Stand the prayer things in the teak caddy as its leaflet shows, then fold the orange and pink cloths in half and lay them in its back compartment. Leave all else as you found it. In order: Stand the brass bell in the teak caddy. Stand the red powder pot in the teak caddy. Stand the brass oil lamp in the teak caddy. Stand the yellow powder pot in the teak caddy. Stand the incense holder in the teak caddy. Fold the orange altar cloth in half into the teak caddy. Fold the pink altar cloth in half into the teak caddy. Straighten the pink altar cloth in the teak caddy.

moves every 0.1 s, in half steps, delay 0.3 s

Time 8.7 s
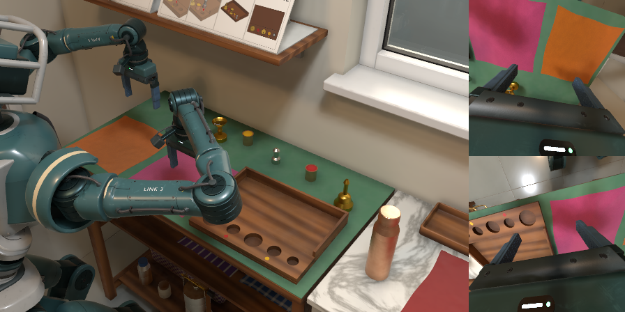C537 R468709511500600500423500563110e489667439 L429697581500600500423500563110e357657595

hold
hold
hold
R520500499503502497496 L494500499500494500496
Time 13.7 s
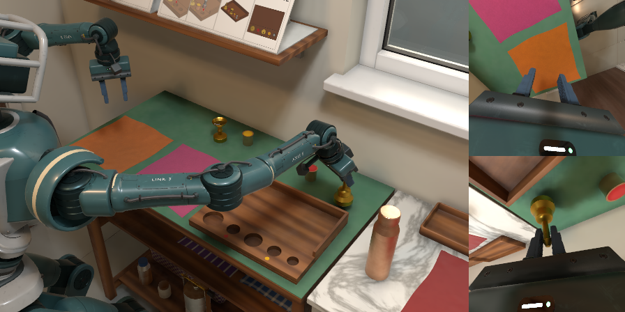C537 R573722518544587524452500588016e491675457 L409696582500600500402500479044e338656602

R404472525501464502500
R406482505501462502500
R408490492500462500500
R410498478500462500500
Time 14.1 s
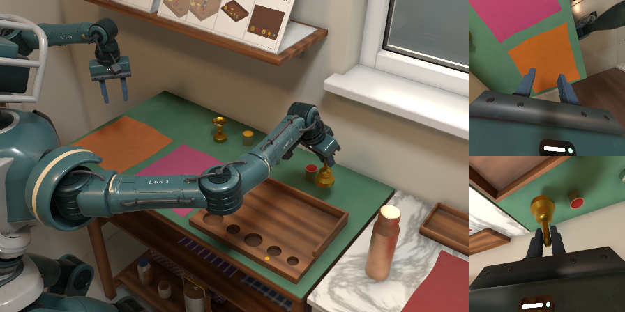C537 R558711526539587532436500577016e490672450 L409696582500600500402500479044e338656602

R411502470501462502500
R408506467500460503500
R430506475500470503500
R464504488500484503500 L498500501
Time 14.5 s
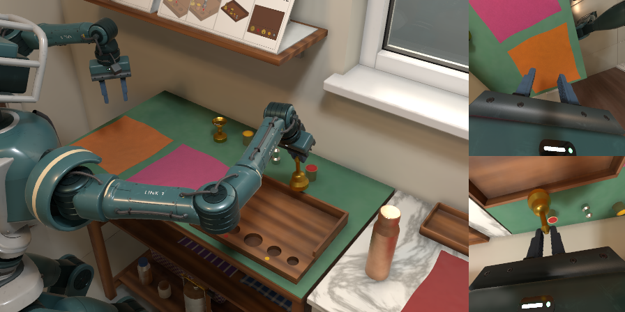C537 R539708524530586541418501558003e488673437 L409696582500600500402500479044e338656602

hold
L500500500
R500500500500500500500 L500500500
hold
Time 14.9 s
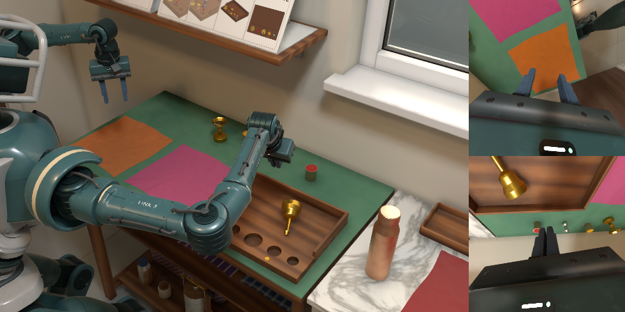C537 R525709519520586546408500540003e485675426 L409696582500600500402500479044e338656602

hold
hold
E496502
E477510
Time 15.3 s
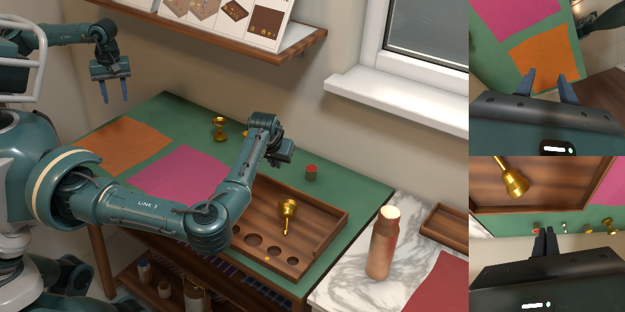C537 R525709519520586546408500539003e485675426 L409696582500600500402500479044e338656602

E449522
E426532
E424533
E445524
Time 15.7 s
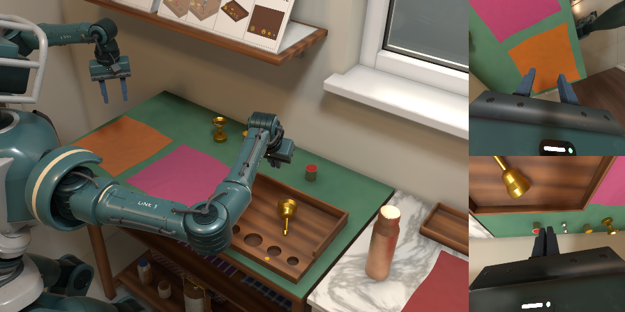C537 R525709519520586546408500539003e485675426 L409696582500600500402500479044e338656602

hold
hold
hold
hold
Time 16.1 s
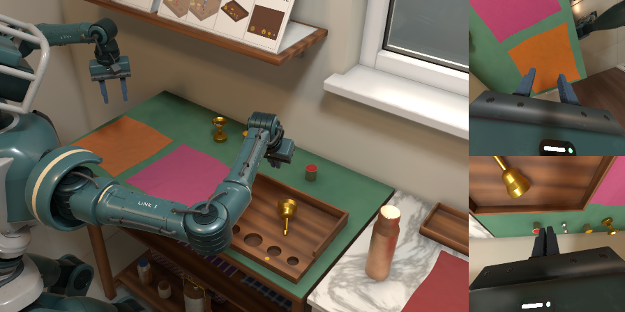C537 R525709519520586546408500539003e485675426 L409696582500600500402500479044e338656602

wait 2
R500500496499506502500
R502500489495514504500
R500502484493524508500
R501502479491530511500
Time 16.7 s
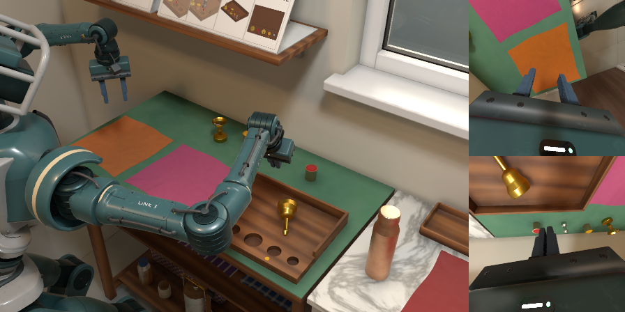C537 R525709519520587546408500540003e485675426 L409696582500600500402500479044e338656602

R501504475490532513500
R501504475490534513500
R501504475487536513500
R502502473487536513500
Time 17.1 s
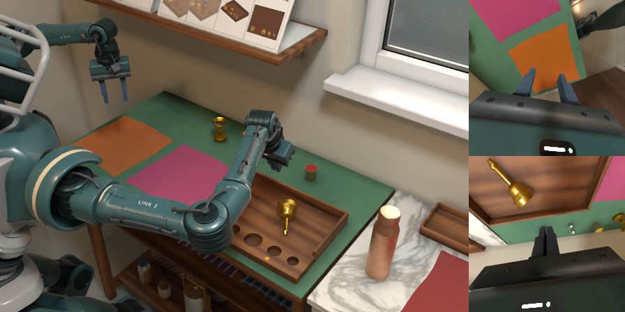C537 R525709516522590538417497555003e485674427 L409696582500600500402500479044e338656602

R500502472490536513500
R499502474490534513500
R499502474488534512500
R500502477487536513500
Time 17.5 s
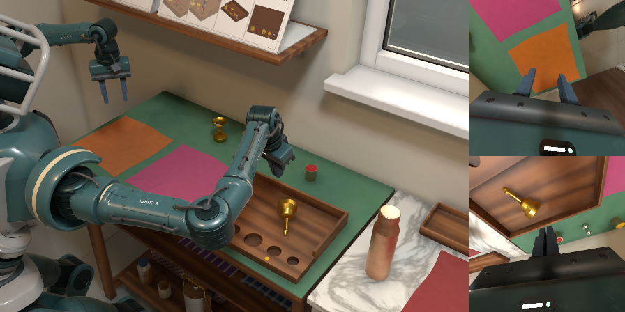C537 R525710510521595525434495575003e486674429 L409696582500600500402500479044e338656602

R498504476489536514500
R498504476490536513500
R497502473488534512500
R499502474490534513500
